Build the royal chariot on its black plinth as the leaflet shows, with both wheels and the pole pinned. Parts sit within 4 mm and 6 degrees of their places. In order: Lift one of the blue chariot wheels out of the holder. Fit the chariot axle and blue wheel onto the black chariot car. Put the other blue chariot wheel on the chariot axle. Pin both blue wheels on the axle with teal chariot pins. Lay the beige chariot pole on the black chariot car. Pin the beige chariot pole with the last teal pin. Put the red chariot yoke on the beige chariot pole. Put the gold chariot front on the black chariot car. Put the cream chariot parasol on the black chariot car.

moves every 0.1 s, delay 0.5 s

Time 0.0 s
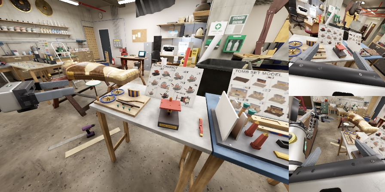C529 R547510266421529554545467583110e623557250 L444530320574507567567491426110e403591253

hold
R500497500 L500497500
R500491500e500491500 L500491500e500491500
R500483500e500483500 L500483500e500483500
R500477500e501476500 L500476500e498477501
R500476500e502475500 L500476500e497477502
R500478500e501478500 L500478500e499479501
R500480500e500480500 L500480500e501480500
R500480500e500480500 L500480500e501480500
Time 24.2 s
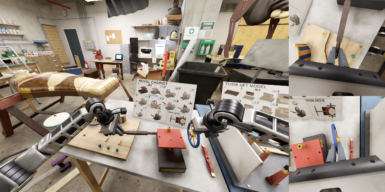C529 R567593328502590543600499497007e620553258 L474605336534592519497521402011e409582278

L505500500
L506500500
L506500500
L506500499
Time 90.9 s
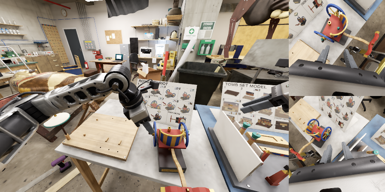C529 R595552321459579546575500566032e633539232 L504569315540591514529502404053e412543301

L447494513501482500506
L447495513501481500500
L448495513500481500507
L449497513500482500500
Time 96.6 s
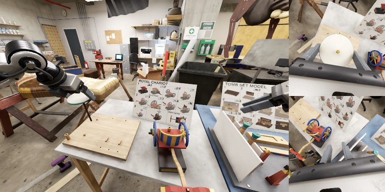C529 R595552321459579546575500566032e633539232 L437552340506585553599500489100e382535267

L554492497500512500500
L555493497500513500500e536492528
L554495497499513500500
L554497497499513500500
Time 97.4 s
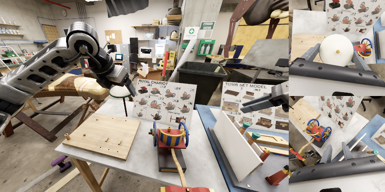C529 R595552321459579546575500566032e633539232 L484544338523584548589501455100e408533299

L552511497498513501500
L550513497498512501500
L545515497498511501500
L529518498499507500500
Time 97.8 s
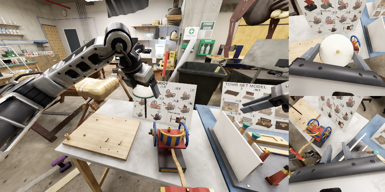C529 R595552321459579546575500566032e633539232 L508545337531586541579501439100e425532308

L513519500500503499500
R499500500 L503513500500501499500
hold
hold
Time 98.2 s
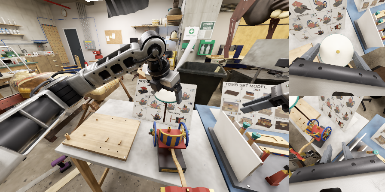C529 R595552321459579546575500566032e633539232 L533551336536588531565500424100e448532313

hold
hold
hold
L500500501
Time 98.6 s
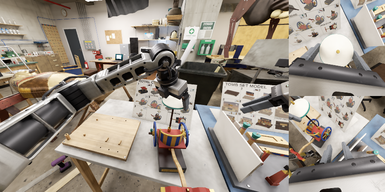C529 R595552321459579546575500566032e633539232 L537556335537588530562500422100e450535313

hold
hold
L500499500
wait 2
L500502500
L499504500499500501500
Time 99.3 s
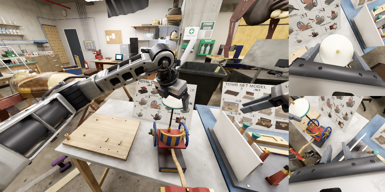C529 R595552321459579546575500566032e633539232 L536556336537588530562500422100e449535313

L499505500
L500505499
L500505499
L500505500
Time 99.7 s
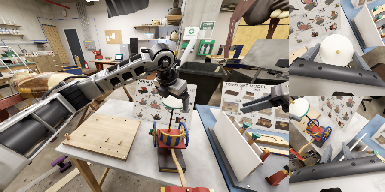C529 R595552321459579546575500566032e633539232 L536556336537588530562500422100e449535313

L500505500
L500505500
L500506500
L500506500
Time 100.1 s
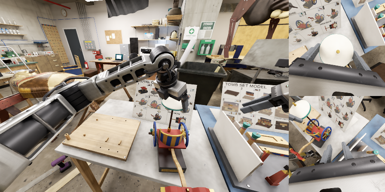C529 R595552321459579546575500566032e633539232 L536558336537589529562500422100e449536313

L500505500
L500505500
L500505500
L500505500
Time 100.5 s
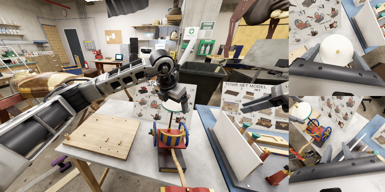C529 R595552321459579546575500566032e633539232 L536560336537589529562500422100e449537313

L500504500
hold
hold
hold
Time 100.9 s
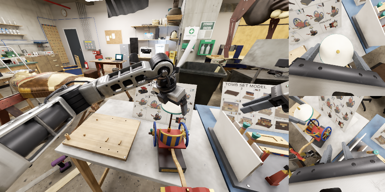C529 R595552321459579546575500566032e633539232 L536563336537589529562500422100e449538313

L500500500500500500510
hold
hold
hold
L498496499
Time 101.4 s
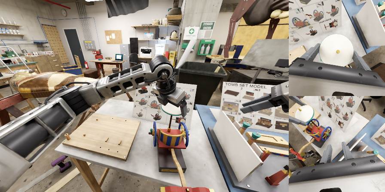C529 R595552321459579546575500566032e633539232 L536564336537589529562500422100e448539312

L495489497
L492481494
L490475492
L486473489
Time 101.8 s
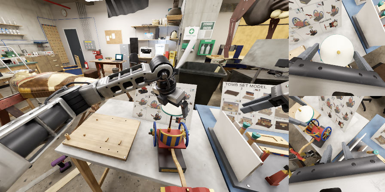C529 R595552321459579546575500566032e633539232 L536564336537589529562500422110e448539312

L482474486
L476477481
L469481475
L464484471
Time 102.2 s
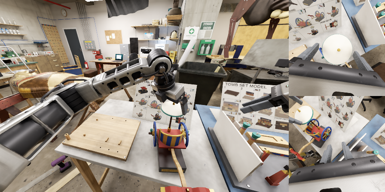C529 R595552321459579546575500566032e633539232 L534558334537588529562500422110e447537312

L463485470
L468488475e475493493
L478492482e479486492
L488495490e485488494
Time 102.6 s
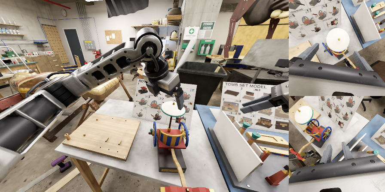C529 R595552321459579546575500566032e633539232 L525547326537588529562500422110e441532312

L495498496e494494497
L499500499
hold
hold
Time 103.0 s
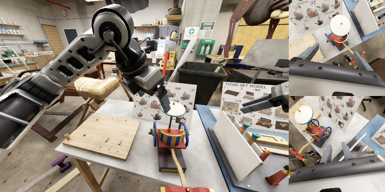C529 R595552321459579546575500566032e633539232 L510541315537588529563500422110e429529309

hold
hold
hold
L501500499
hold
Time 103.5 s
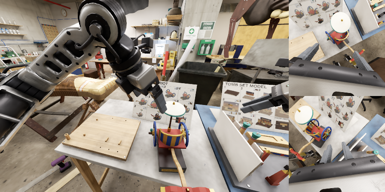C529 R595552321459579546575500566032e633539232 L508540313536589529562500422110e425526308

L500500500
hold
hold
hold
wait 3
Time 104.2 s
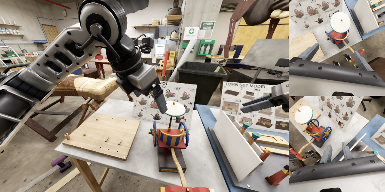C529 R595552321459579546575500566032e633539232 L508540313536589529562500422110e425526308

hold
hold
hold
hold
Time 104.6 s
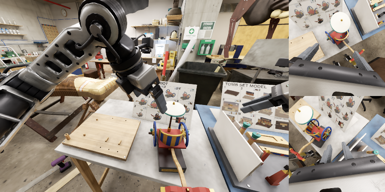C529 R595552321459579546575500566032e633539232 L508540313537589529562500422110e425526308

hold
hold
hold
hold
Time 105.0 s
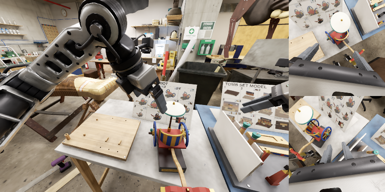C529 R595552321459579546575500566032e633539232 L508540313537589529562500422110e425526308

done
